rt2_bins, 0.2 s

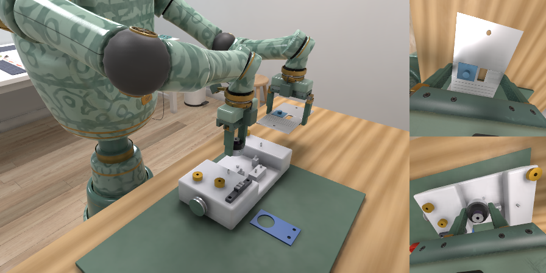R 436 -71 120, -1 -1 -100, 34 94 -1, 47. L 543 159 118, 0 0 -100, 94 -34 0, 106. Base. Camera 561 -682 513, -28 82 -51, 95 32 0

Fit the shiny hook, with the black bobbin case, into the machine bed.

0 132 138 112 128 128 128 174 128 128 128 128 128 128 35 128 128 128
